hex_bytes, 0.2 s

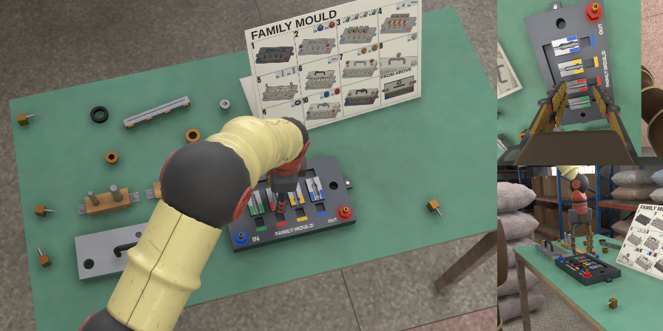R 74 1339 527, 0 100 1, 8 1 -100, 54. Base. Camera 1433, 1 91 41, 100 -1 0

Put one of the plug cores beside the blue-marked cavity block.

A9D8137F68097FEA23B18800800800
